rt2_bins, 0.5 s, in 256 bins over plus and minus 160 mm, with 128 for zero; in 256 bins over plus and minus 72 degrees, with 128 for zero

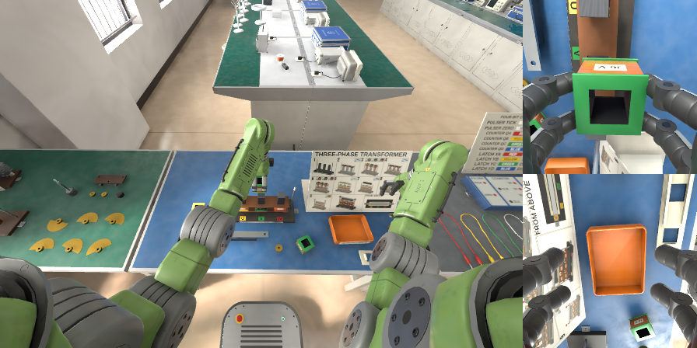R 460 -476 1047, 1 -1 -100, -100 1 -1, 72, tips 18 -44 146, 18 44 147, -18 44 147, -18 -44 146. L 564 4 1037, 0 0 -100, 100 -1 0, 45, tips 18 30 146, 18 -31 146, -18 -31 146, -18 30 146. Base. Head 0 52. Camera 107 -2 1676, 61 0 -79, 0 -100 0

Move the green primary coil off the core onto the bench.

0 146 221 133 128 128 128 109 128 128 128 128 128 128 128 128 128 128 128 128 194 178 109 128 128 128 195 128 128 128 128 128 128 128 128 128 128 128 128 128 128 128 128 128
